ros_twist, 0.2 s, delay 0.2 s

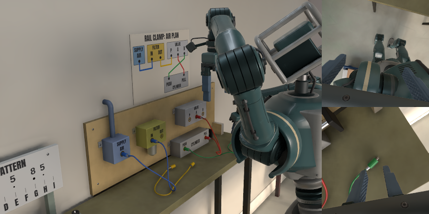R 493 -489 70, 32 -12 -94, -34 -94 0, 31. L 200 208 455, 0 0 -100, 0 -100 0, 110. Base. Camera -281 1034 677, 62 -73 -27, -77 -64 -3

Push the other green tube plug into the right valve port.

right_twist: {linear: {x: 0.021, y: 0.031, z: 0.002}, angular: {x: 0.00, y: -0.01, z: -1.23}}
right_gripper: {position: 0.031}
left_twist: {linear: {x: 0.000, y: 0.000, z: 0.000}, angular: {x: 0.00, y: 0.00, z: 0.00}}
left_gripper: {position: 0.110}
cmd_vel: {linear: {x: 0.000, y: 0.000}, angular: {z: 0.00}}
